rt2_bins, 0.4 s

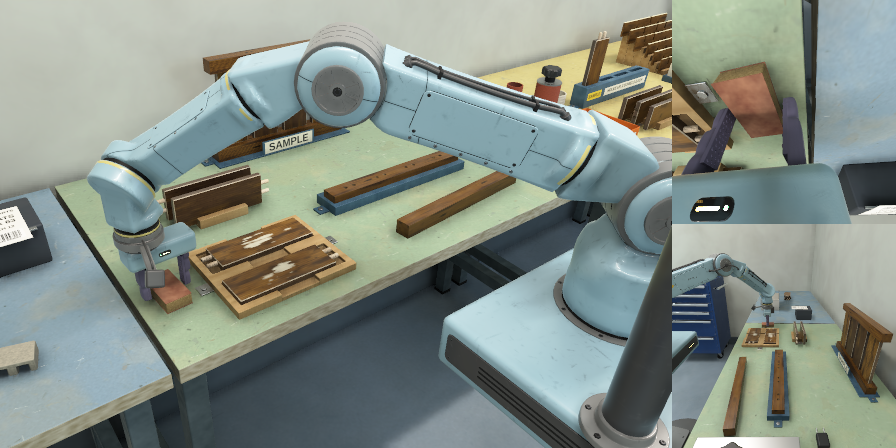R 517 493 26, 0 0 -100, -6 100 0, 54. Base. Camera -206 688 592, 67 -51 -53, -59 -81 2

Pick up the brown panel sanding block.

0 128 124 128 128 128 128 99 128 128 128
